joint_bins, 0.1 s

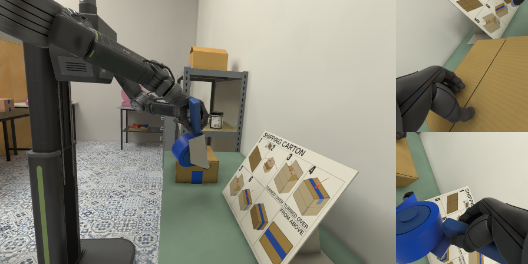R joints 45 82 -70 127 21 -42 42, 477 -316 1047, 32 -23 -92, 87 45 20, 16, tips 15 22 105, 18 51 105, 4 50 104, -10 47 101, -22 40 89. L joints 26 24 -47 89 28 -53 19, 521 68 876, -3 -8 -100, -90 44 -1, 39, tips 13 -17 104, 17 -69 105, 4 -69 104, -10 -71 102, -23 -73 92. Torso joints 863. Base. Camera 397 -970 1165, 12 97 -20, 99 -11 6

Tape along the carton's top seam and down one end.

134 126 126 127 142 137 96 4 128 128 128 128 128 128 128 128 128 128 128 128 128 128 128 128 128 128 128 128 128 128 150 128 128 128 128 128 128 128 128 128 128 128 128 128 128 128 128 128 128 128
